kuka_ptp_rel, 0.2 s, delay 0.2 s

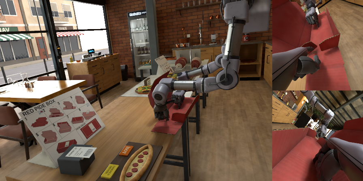R joints 13 -6 60 60 -78 -103, 413 -9 813, 2 45 -89, 3 89 46, 0, tips 21 44 80, 21 49 125, 5 43 74, -11 40 66, -27 37 59. L joints -1 13 90 36 -77 -65, 391 297 829, -9 17 -98, -46 87 19, 0, tips 33 -78 94, 30 -141 100, 5 -40 64, -11 -38 59, -27 -36 54. Torso joints 616. Base. Camera -37 1245 1339, 51 -82 -27, -86 -50 -11

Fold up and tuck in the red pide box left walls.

R: PTP_REL {A1 -0.12, A2 0.02, A3 0.13, A4 0.00, A5 -0.03, A6 0.03}
L: PTP_REL {A1 1.09, A2 -1.24, A3 -1.33, A4 -1.19, A5 0.15, A6 -0.19}
L: SET_index({index_x 0.2, index_y -1.8, index_z -2.5})
